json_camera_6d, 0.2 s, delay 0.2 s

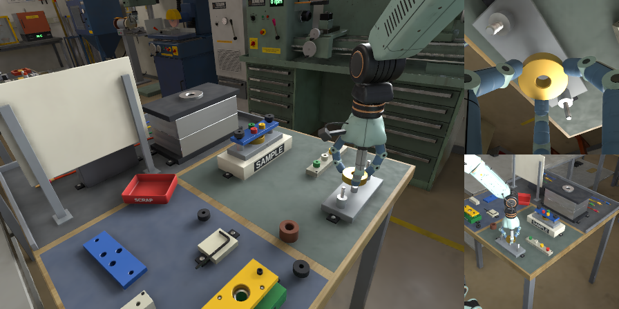R 289 43 638, 7 86 50, 34 -50 80, 47, tips 0 -30 146, 29 17 146, -27 16 146. Base. Camera 1303, -8 -86 -51
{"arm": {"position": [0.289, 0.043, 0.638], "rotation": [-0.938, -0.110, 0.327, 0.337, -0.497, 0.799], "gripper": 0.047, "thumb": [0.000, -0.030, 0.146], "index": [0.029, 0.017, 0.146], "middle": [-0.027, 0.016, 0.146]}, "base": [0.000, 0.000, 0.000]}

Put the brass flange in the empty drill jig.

{"arm": {"position": [0.294, 0.054, 0.642], "rotation": [-0.939, -0.105, 0.327, 0.335, -0.498, 0.800], "gripper": 0.033, "thumb": [0.000, -0.010, 0.138], "index": [0.002, 0.002, 0.133], "middle": [-0.001, 0.000, 0.133]}, "base": [0.000, 0.000, 0.000]}
